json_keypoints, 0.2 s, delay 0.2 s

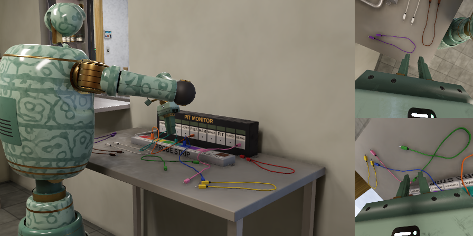R 443 -236 960, -9 -28 -95, 22 93 -30, 23. L 367 366 1083, 6 -29 -96, -98 -22 0, 23. Base. Camera -720 -1398 1311, 71 68 -18, 70 -72 0
{"right": {"points": [453.9, -201.8, 1074.3, 438.2, -255.7, 966.1, 447.8, -215.9, 953.4]}, "left": {"points": [359.6, 400.9, 1197.9, 346.3, 361.7, 1083.3, 388.1, 371.2, 1083.2]}, "base": [0.0, 0.0, 0.000]}

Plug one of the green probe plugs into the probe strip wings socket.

{"right": {"points": [432.2, -214.4, 1065.4, 414.9, -272.7, 959.7, 411.5, -232.0, 946.5]}, "left": {"points": [359.2, 401.0, 1198.1, 346.0, 361.8, 1083.4, 387.8, 371.4, 1083.4]}, "base": [0.3, 0.0, 0.000]}
